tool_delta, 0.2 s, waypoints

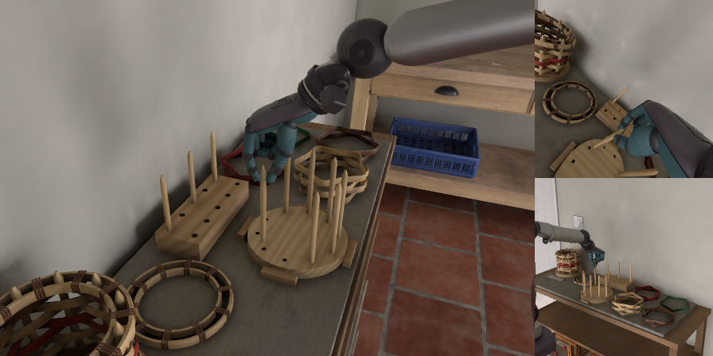R 3 345 586, -7 100 2, -97 -7 22, 0, tips 21 41 125, 22 61 125, 6 35 74, -9 33 67, -20 34 60. Base. Camera 525, 1 52 86, 100 -1 0

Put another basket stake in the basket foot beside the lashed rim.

R506497506t500507498i499494499m500500500r500500500l501500500 B500500500
